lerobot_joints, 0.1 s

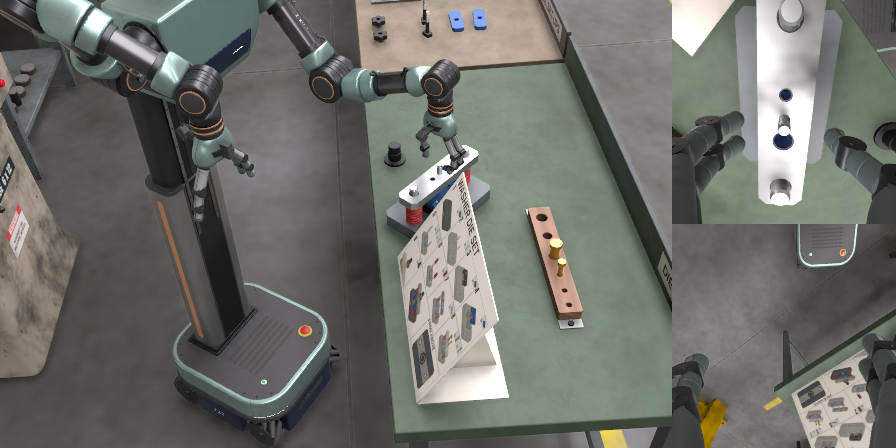R joints -7 146 124 -41 56 111, 398 -333 1360, 0 0 -100, 0 100 0, 126, tips 0 -75 146, 12 74 147, -12 74 147. L joints 33 0 80 0 -111 -12, 578 232 1092, 1 -1 -100, -98 21 -2, 68, tips 0 43 145, 12 -42 147, -12 -42 147. Torso joints 940. Base. Camera 1255 -1118 2358, -43 57 -70, 84 54 -7
{"right_j1.pos": -6.6, "right_j2.pos": 146.3, "right_j3.pos": 123.5, "right_j4.pos": -41.2, "right_j5.pos": 56.3, "right_j6.pos": 111.4, "right_grip.pos": 100, "right_thumb_x.pos": 0.0, "right_thumb_y.pos": -74.9, "right_thumb_z.pos": 145.6, "right_index_x.pos": 11.5, "right_index_y.pos": 73.7, "right_index_z.pos": 146.7, "right_middle_x.pos": -11.5, "right_middle_y.pos": 73.7, "right_middle_z.pos": 146.7, "left_j1.pos": 32.6, "left_j2.pos": -0.4, "left_j3.pos": 79.6, "left_j4.pos": 0.4, "left_j5.pos": -111.4, "left_j6.pos": -11.6, "left_grip.pos": 54, "left_thumb_x.pos": 0.0, "left_thumb_y.pos": 43.3, "left_thumb_z.pos": 145.1, "left_index_x.pos": 11.5, "left_index_y.pos": -41.7, "left_index_z.pos": 147.2, "left_middle_x.pos": -11.5, "left_middle_y.pos": -41.7, "left_middle_z.pos": 146.7, "t1.pos": 940.1, "forward.pos": 0.0, "left.pos": 0.0, "turn_left.pos": 0.0}

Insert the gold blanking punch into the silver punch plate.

{"right_j1.pos": -6.6, "right_j2.pos": 146.2, "right_j3.pos": 123.5, "right_j4.pos": -41.3, "right_j5.pos": 56.4, "right_j6.pos": 111.5, "right_grip.pos": 100, "right_thumb_x.pos": 0.0, "right_thumb_y.pos": -74.9, "right_thumb_z.pos": 145.6, "right_index_x.pos": 11.5, "right_index_y.pos": 73.6, "right_index_z.pos": 146.8, "right_middle_x.pos": -11.5, "right_middle_y.pos": 73.6, "right_middle_z.pos": 146.8, "left_j1.pos": 33.7, "left_j2.pos": -1.0, "left_j3.pos": 79.6, "left_j4.pos": -0.6, "left_j5.pos": -112.0, "left_j6.pos": -10.1, "left_grip.pos": 47, "left_thumb_x.pos": 0.0, "left_thumb_y.pos": 34.3, "left_thumb_z.pos": 146.1, "left_index_x.pos": 11.5, "left_index_y.pos": -33.7, "left_index_z.pos": 147.2, "left_middle_x.pos": -11.5, "left_middle_y.pos": -33.7, "left_middle_z.pos": 146.8, "t1.pos": 940.2, "forward.pos": 0.0, "left.pos": 0.0, "turn_left.pos": 0.0}
